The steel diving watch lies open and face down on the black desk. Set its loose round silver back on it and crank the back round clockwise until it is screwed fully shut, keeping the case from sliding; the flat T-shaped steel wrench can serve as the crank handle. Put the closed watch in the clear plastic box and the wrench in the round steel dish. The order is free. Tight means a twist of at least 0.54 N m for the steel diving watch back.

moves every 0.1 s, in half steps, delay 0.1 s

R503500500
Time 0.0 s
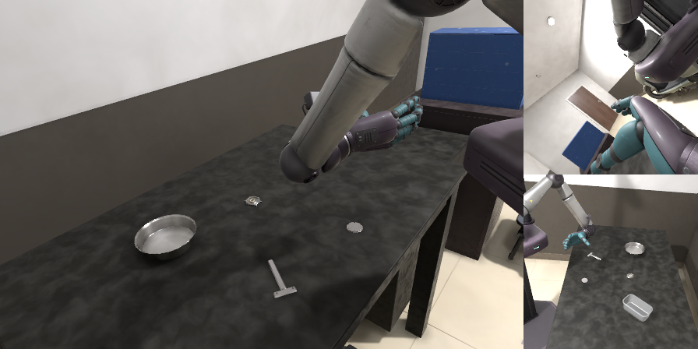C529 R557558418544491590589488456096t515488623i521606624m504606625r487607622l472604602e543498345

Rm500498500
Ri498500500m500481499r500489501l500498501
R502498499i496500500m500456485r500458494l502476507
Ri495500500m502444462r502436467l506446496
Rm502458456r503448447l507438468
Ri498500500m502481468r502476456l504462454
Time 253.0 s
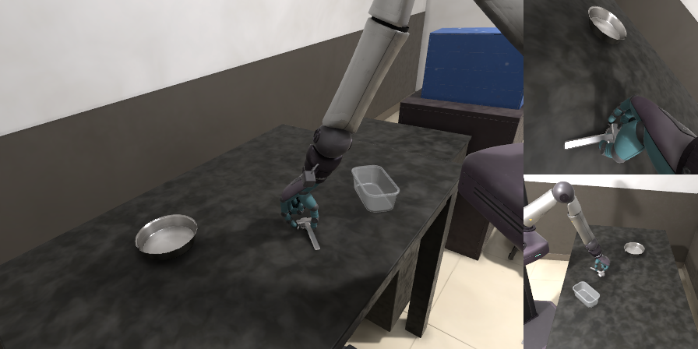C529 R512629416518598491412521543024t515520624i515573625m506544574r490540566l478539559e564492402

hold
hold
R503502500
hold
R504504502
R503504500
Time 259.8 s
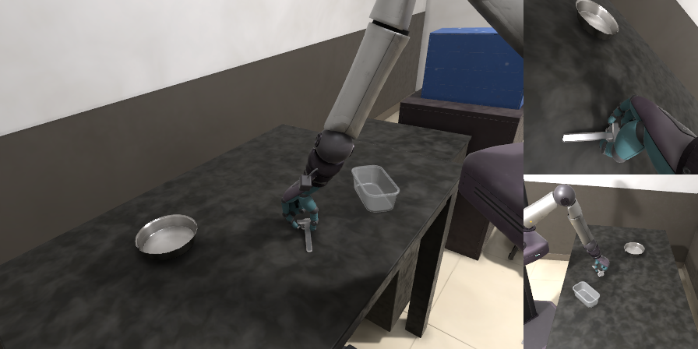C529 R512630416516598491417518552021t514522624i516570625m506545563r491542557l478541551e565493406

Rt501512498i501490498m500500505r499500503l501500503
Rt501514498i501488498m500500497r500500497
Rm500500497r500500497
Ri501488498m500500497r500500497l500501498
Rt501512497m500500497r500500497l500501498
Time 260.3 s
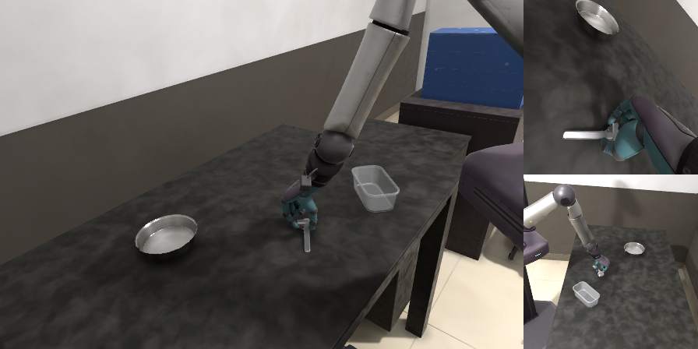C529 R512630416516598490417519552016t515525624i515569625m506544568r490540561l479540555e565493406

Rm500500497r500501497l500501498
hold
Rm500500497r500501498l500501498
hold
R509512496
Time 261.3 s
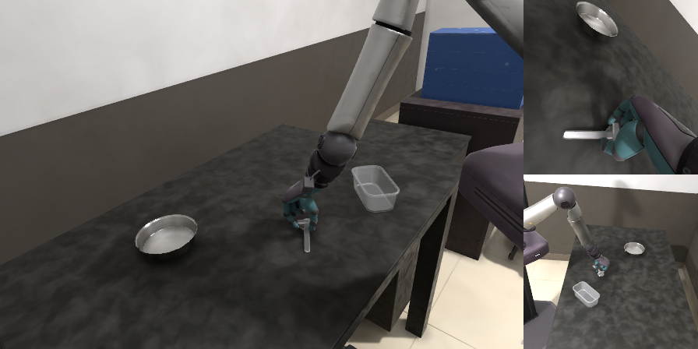C529 R512630416513599493416515552017t514525624i515568625m506545563r490542556l478542551e568495411

hold
hold
hold
Rt503520495i503482495
Rt503524493i503479494
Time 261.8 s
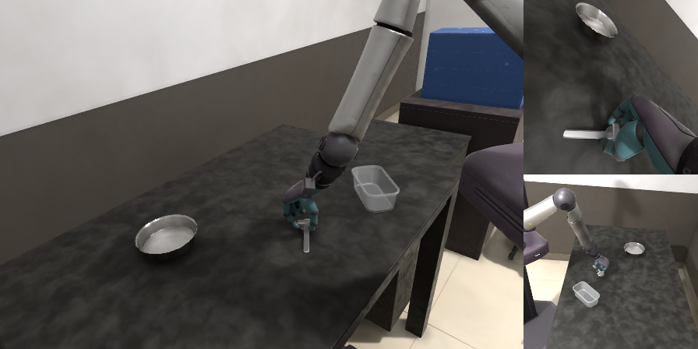C529 R512630416512599493416514553016t514525624i515568624m506545563r490542556l478542551e568495412

Rt504525492i504477493r500501499
hold
hold
R511516492497500500500
R511518492498500501500
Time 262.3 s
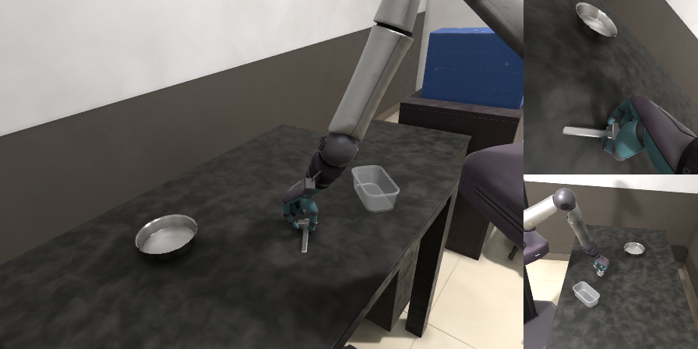C529 R512630416512599493416514553013t515527624i516565624m506545563r490543556l478542551e568495412

R513520491
R513522491500500500500
hold
hold
hold
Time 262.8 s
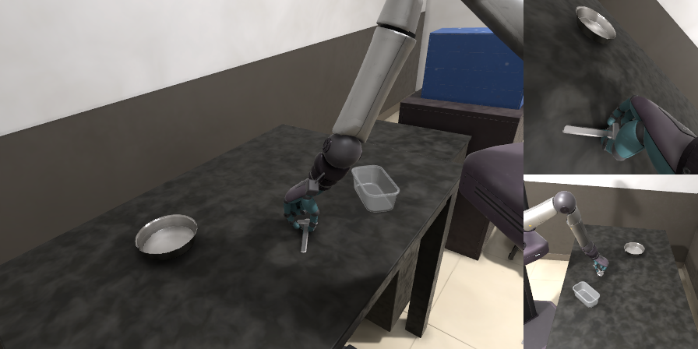C529 R512630416509599495416510553013t515527623i516566624m506545563r490543556l478542551e570497415

hold
Rt503528490i503475491
Rt503529489i503474490
Rt504529489
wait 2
Rt505533486i506469487
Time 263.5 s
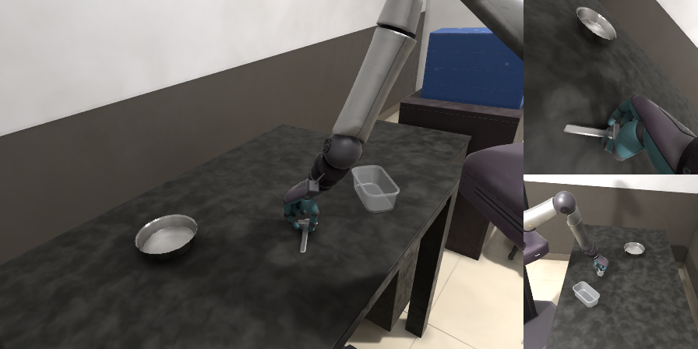C529 R512630415509599495415510552012t514528623i515565624m506545563r490543556l478542551e570497415

Rt505534485i506468486
hold
hold
hold
Rt506537482i507464482
Rt506538481i507463481
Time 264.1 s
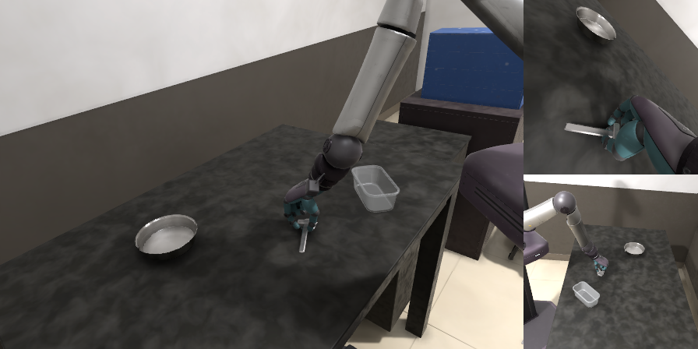C529 R512630415509599495416510553011t514529623i515566624m506545563r490543556l478542551e570497415

Rt506538481
hold
hold
R511522495497502495500
R509522496
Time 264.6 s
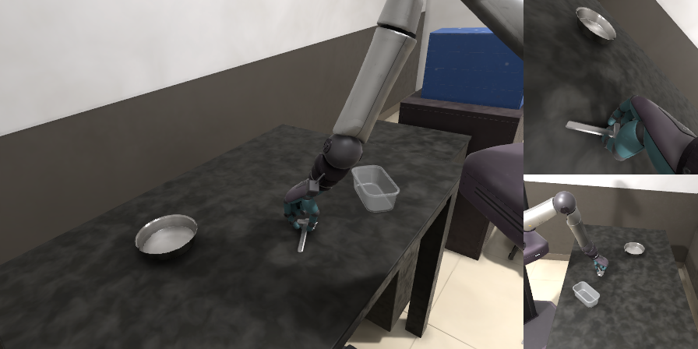C529 R512630415509599495416510553010t514530623i515566624m506545563r490543556l478542551e570497415

R509522496498504497500
R508522497e495520511
R508522497498504497500e495520511
R506524498e493520507
R506522498498502497500e491518504
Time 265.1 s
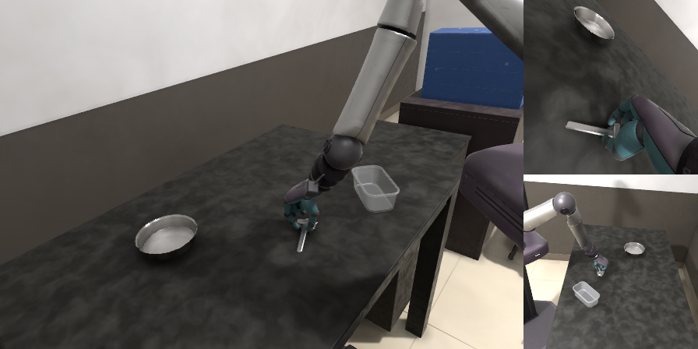C529 R512631415508600495417510555010t514530623i515565624m506545563r490543556l478542551e571498416

Re491516504
hold
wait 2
R506522498498502497500
R504522499
R504524499498504497500
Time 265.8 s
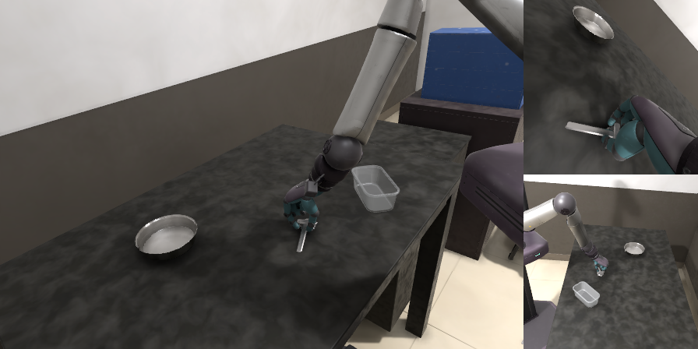C529 R512631415508600495417509555010t514529623i515565624m506545563r490543556l478542551e571498417

R503524500
R502524499499504498500
R502522499499504498500
R502522499
hold
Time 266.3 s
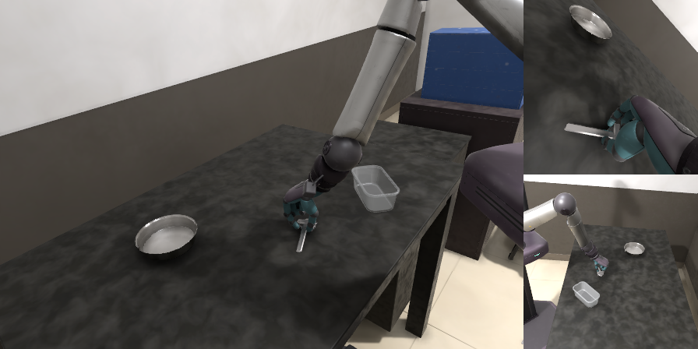C529 R511631416507600495419508557011t514527623i516562623m506545563r490543556l478542551e570499417

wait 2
R503518498t505535486i505472487
R502514499t504527491i504479492
R502510499t504522494i503484495
R500506497t503519495i502487496
R500504497t502517496i501490497
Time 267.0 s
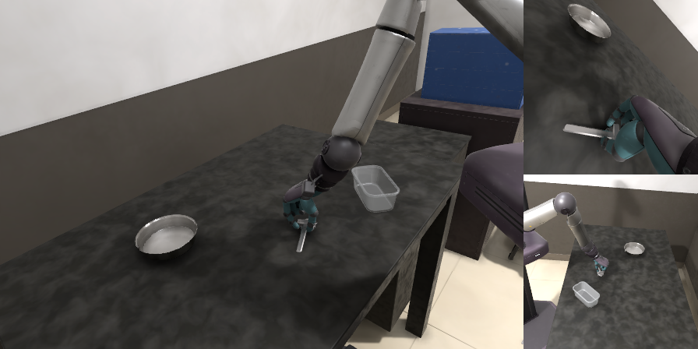C529 R511631416508600495419509558012t515526624i517562624m506545563r490543556l478542551e570498416

R500502497t501515497i500492498
Rt501513497i500493498
Rt501512497
Rt502510497i501493498
R503504498t501510498i501494499
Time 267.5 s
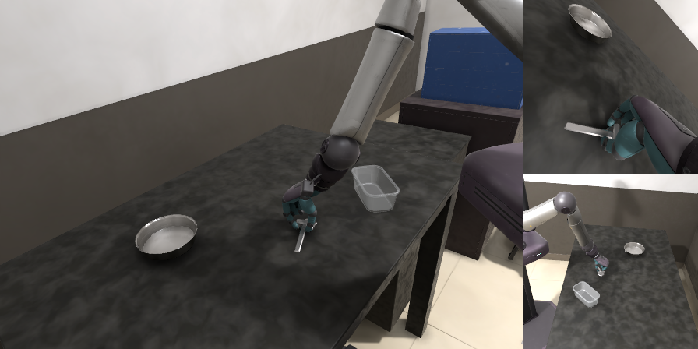C529 R511630416508600495419510557012t515527624i516563624m506545563r490543556l478542551e570497415

Rt501509498
Rt501507499i501496499
R502500499t500502499i500498499
R499498498t500499500i500501500
R499494498t500497500i500503500
R502490499t500496500i500504500
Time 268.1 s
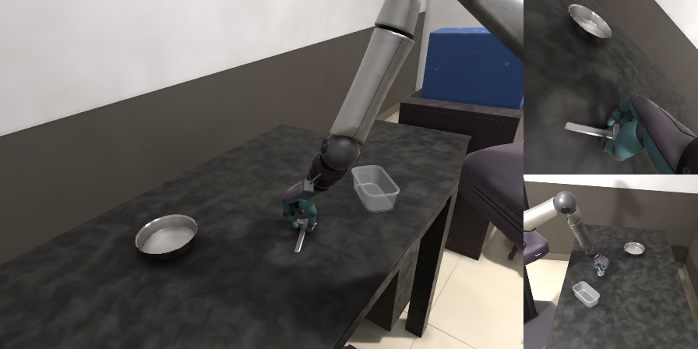C529 R511630416508600495419510557014t515525624i516564624m506545563r490543556l478542551e570497415

R502488499t500497500i500504500
R503488498m500500501r500499501l500500501
R502490499
Rr500500501
hold
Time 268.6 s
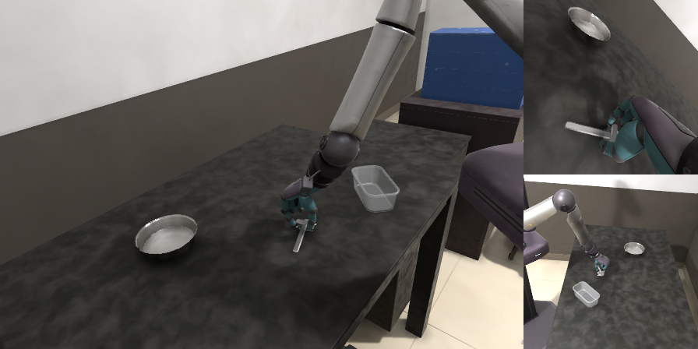C529 R511628416508599494419510557019t514522624i516568624m506545564r490542557l478542552e570495414

hold
R503500490507492503500t500504500i499499501m500499511r500498509l501497508
R504500482513482505500
R505500477519476506500t501500501i500502501
R504498478519474506500t501505499i501496499m500500501r500500501l501500501
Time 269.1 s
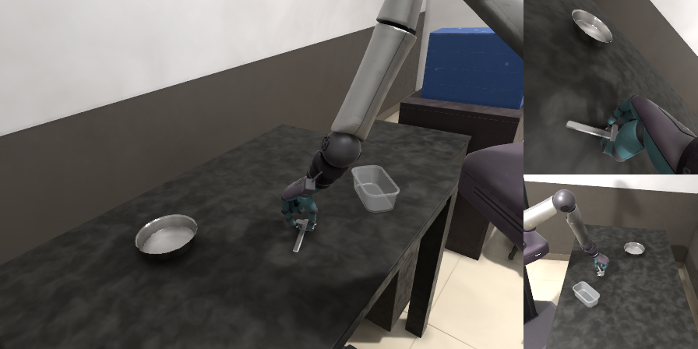C529 R511628414507600501414505551016t515525624i515568625m507543574r490541565l478539559e571496415

R504498478521472505500t501501500i500499500m500500501r500500501l501500500
R504500478521474505500t500503499i500496499m500500499r500499500
R503504480515480504500t500505499i500494499m500500498r500500498l500500498
R502506486t500509498i501490498m500500497
R503508493503496500500m500500497r500500497l501500497
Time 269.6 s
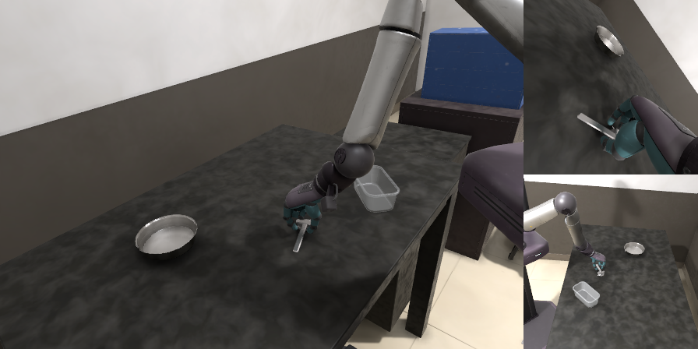C529 R511629411502599515407497536006t515531623i516561624m507543572r490540564l479539558e570499416

R502508496t500495502i499506502m500500502r500500502l500500502
R502506499i499509502l500500502
Rt500492502i499510502
Ri500503500l500500501
Rt500499500
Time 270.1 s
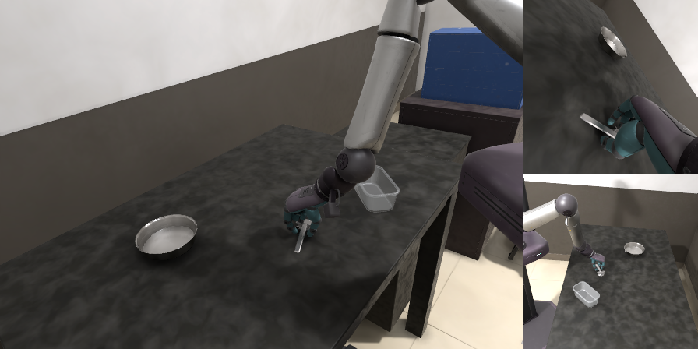C529 R511630410503599515407497536014t515526625i515568626m507543574r490540566l479539559e569500416

hold
Rt500506500i500496500
hold
Ri500496500
Rt500505500i500495500
Rt500504500
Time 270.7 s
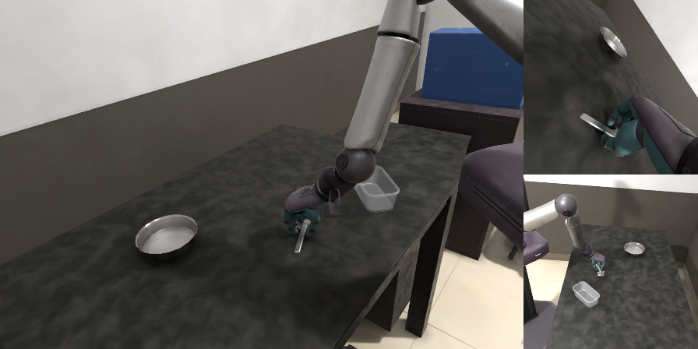C529 R511630410503599515407497536006t515532624i516563625m507543574r490540566l479539560e569500416

Rt500504500i500495500
Rt499505500i500495500
Rt500501500i500498500
Rt500506498i501495498l500500499
Rt501511496i502489496m500500497r500500497l500500497
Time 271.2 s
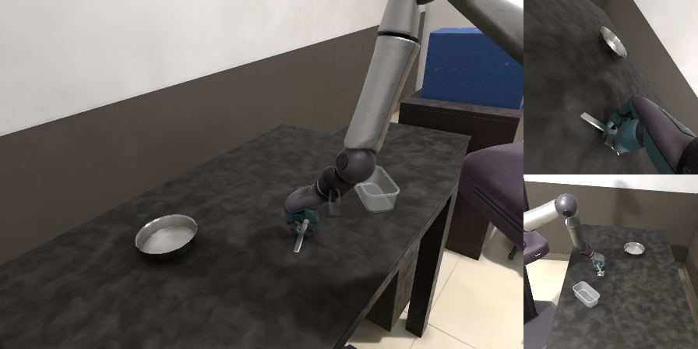C529 R511630410503599515407497536001t515535625i516559626m507543574r490540566l479539559e569500416

Rt501515495i502486495l501500497
R502496499m500500497
R502490499t501515495i502486495m500500497r500500497l501501497
R503484498m500500497
R503478498m500500497r499500497
R502474499m500500497r499500497l500500498
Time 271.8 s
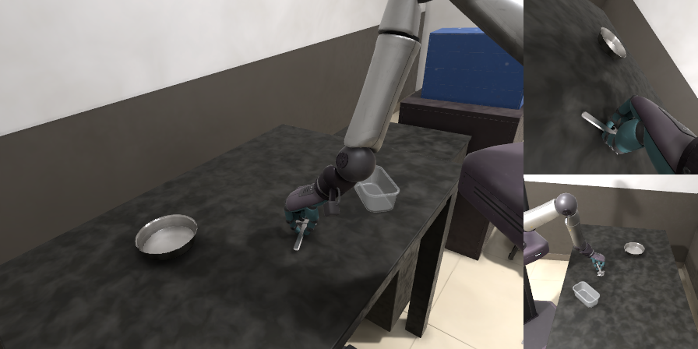C529 R511628410503599515407497536000t515536624i516559625m507544568r490540561l479540555e570498416

R500472497
Rm500500497r500501497l500500498
R502488499
Rt502514495m500500497l500501499
hold
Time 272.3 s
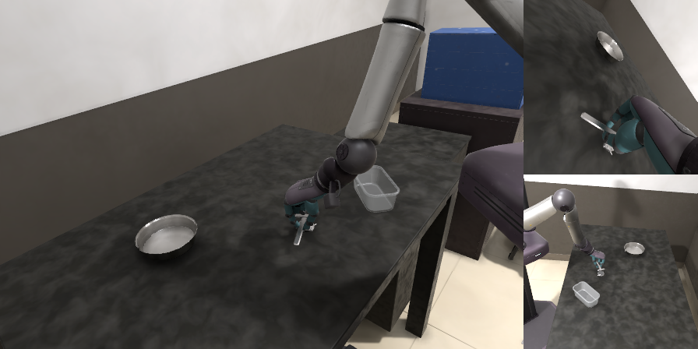C529 R511625410503599515407497536000t515536624i516559625m507544565r490541557l479540552e571494414

Rm500501498r500501499l500501499
R502496499
R502478499
R499458498501498502500r500501499l500501499
R483436497501496512500
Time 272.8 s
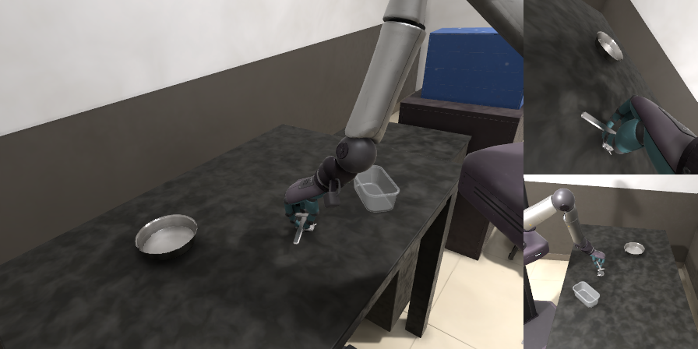C529 R511623411503599515407497536001t515536624i516559625m507545563r490542556l478541551e572492412

R466426497501494522500
R448434500500494532500e539500534
R436450499501492539500
R424466500501492543500
R417476500501490543500
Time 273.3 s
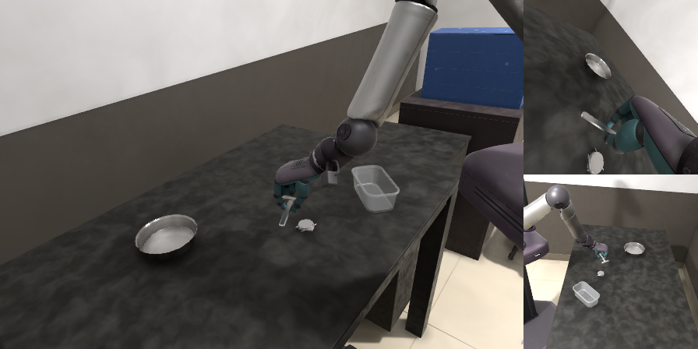C529 R499609411479596516408475530001t515536624i516559625m507545563r490543556l478542550e579492419

R404482499499490537500
R390488500501490529500
R380492500500490517500
R377496499500490507500
R375498500502490499500
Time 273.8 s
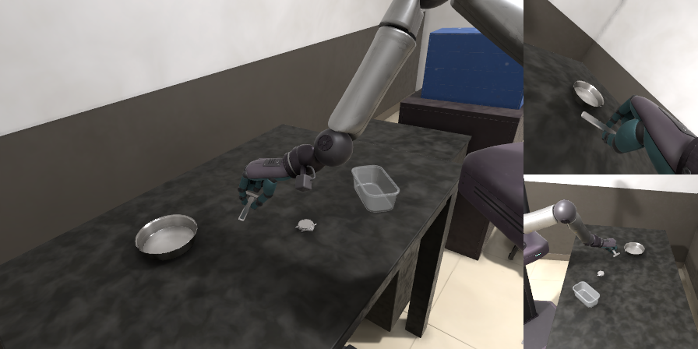C529 R476607411461591514412458524001t515536624i516559625m507545563r490543556l478542550e573505423

R377498499501492492500
R387500499501492480500
R401500499499494471500
R416500499501496470500
R429494496500498476500
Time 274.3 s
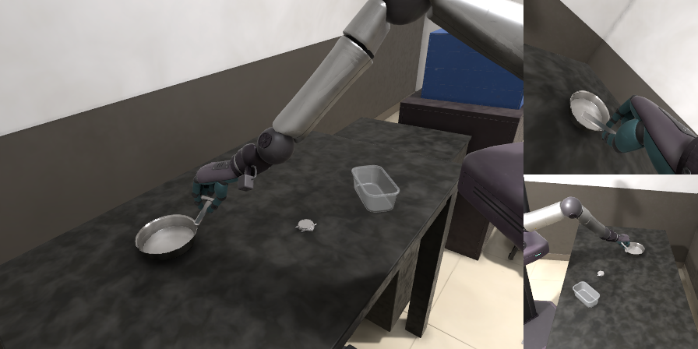C529 R452609413472595512406471519001t515536624i516559625m507545563r490543556l478542550e554506402

R440492496499498481500
R446488497498498484500e435544350
R449490497501498484500e445566370
R440498496501498484500e450596405
R433510499502498482500e461626452
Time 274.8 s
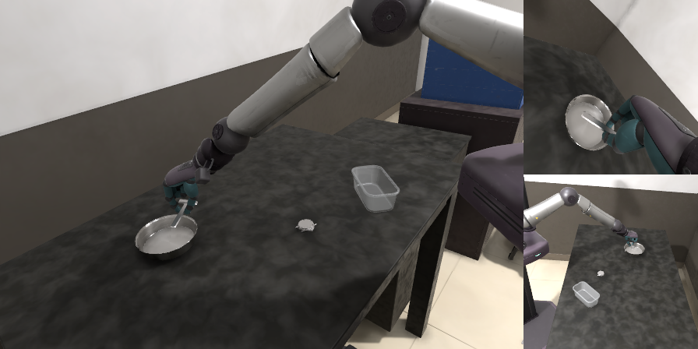C529 R437608412488599510403486518001t515536624i516559625m507545563r490543556l478542550e540515373

R447528498502498486500e469622488
R469538498501498492500
R490530497
hold
R503502500
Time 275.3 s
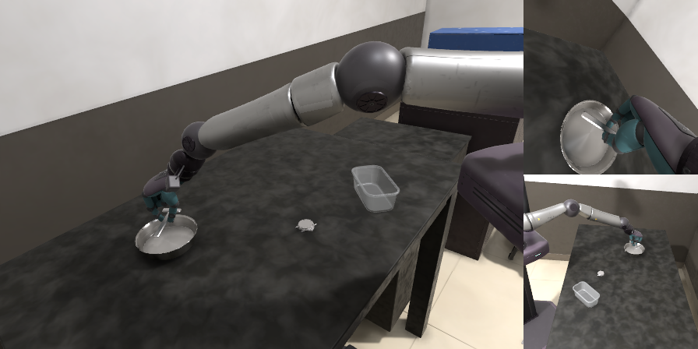C529 R430615412495599510402493516001t515536624i516559625m507545563r490543556l478542550e536532372

hold
hold
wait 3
R504496502
hold
hold
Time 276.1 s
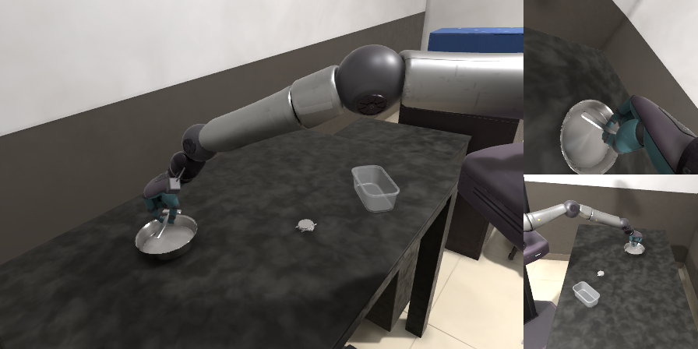C529 R430615412494599510402493516001t515536624i516559625m507545563r490543556l478542550e536532372

hold
R503516498
R502534496
R503550498
R503554498
R504548499
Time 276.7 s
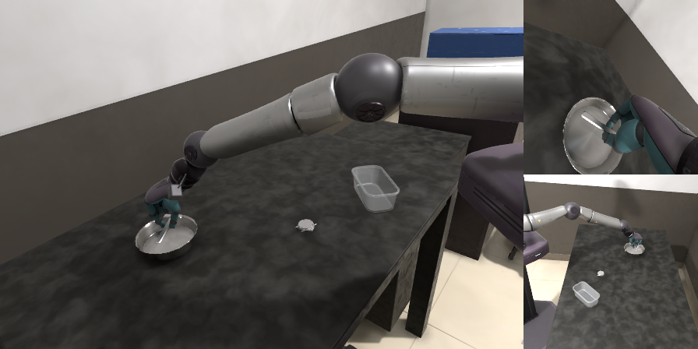C529 R430622412494599510402493516001t515536624i516559625m507545563r490543556l478542550e536538373

R503538498
R503520498
hold
hold
hold
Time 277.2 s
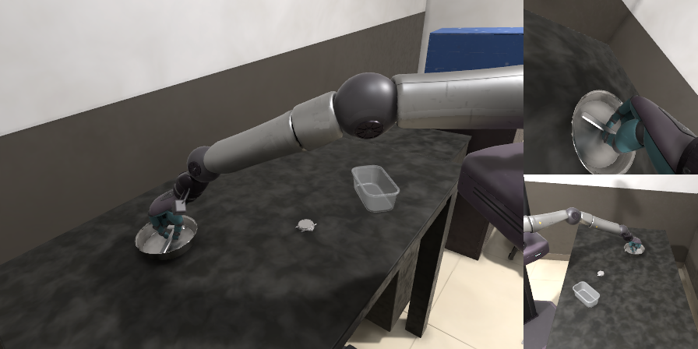C529 R430627412494599510402493516000t515536624i516559625m507545563r490543556l478542550e536542374

hold
Rt501507498i501493498
R502498499t501500500i500499500
Rt500498500i500502500
Rt500495500i499504500
R504498499t500490500i499508499m500500502r500499502l500499501
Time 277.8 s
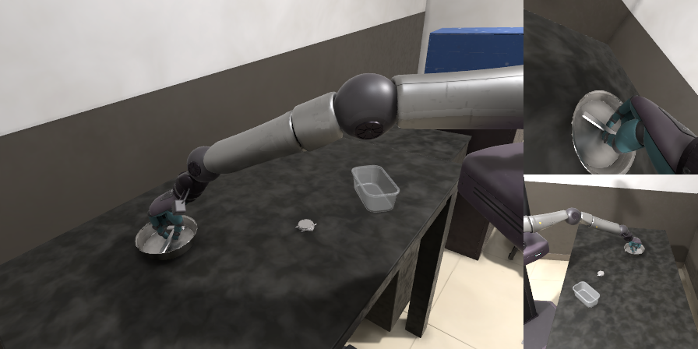C529 R430627412494599510402493516003t515535624i515561626m507545563r490543556l478542550e536543375

Rt500489500i499508499m500497504r500498506l501498505
Rt500489500i500504500m499499507r500499505l500498504
Rt500492500m499500504r500499503l501498506
Rm500501505r500500502
Rm500500505r500500502l501499504
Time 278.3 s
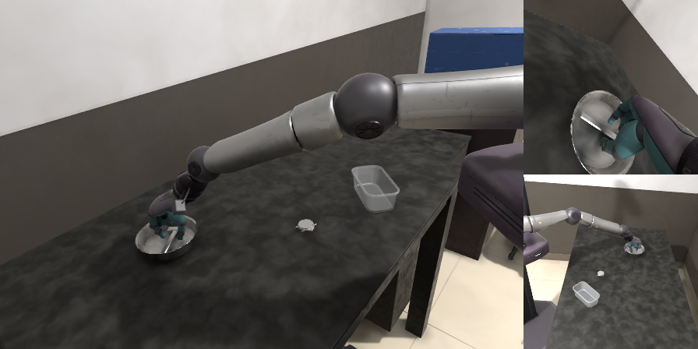C529 R430627412494599510402493516018t515523624i515569626m506543569r490541561l478539556e536543374

Rm500500505r500500502
Rt501499501m500500502r500500502
Rt501500501m500501501r500500502
Rt501501501r500500502
Rt500501501m500500501
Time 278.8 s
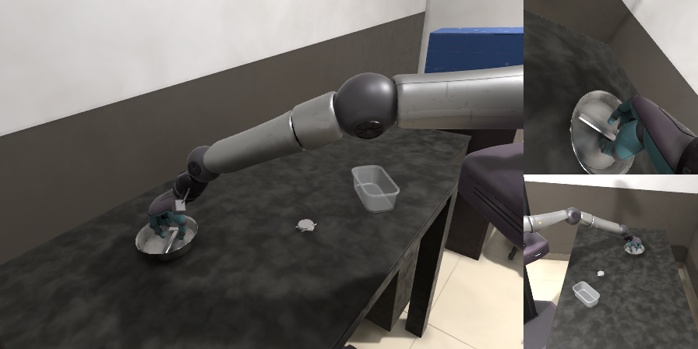C529 R430627412494599510402493516018t515523624i515568626m506544573r490541565l479539559e536543374

R504488499t500502501r500499502
R504466499t500502500
R504436499
R506412498
R519414499
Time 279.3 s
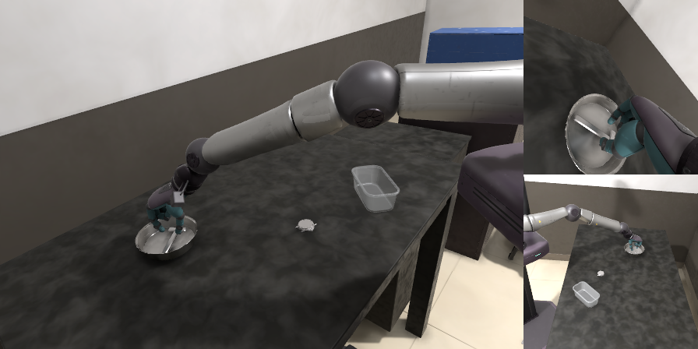C529 R430618412494599510402493516016t516525625i515568626m507543574r490540566l479539559e536534373

R538436502
R544464503
hold
R514494500
hold
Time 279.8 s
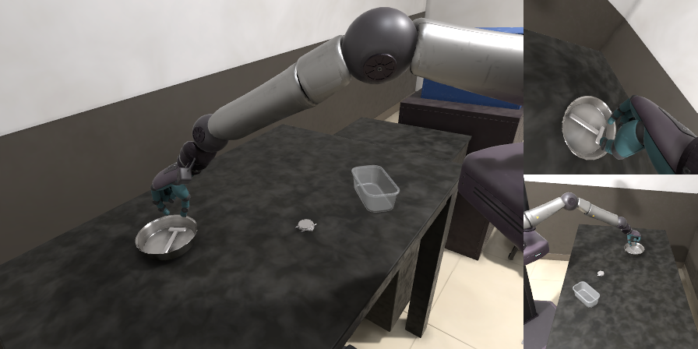C529 R436610413494599510402492516016t515525625i515568626m507543574r490540566l479539559e538520372

hold
hold
hold
hold
R503500498
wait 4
Rt499497501i499505501
Rt499485502i499518502
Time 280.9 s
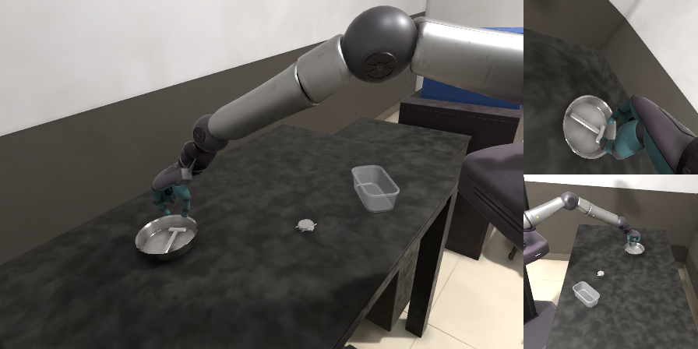C529 R436610413494599510402493516017t515525625i515569626m507543574r490540566l479539559e538520372

Rt500472500i500529500
Rt500468497i501530497
Rt500476496i501520496
hold
hold
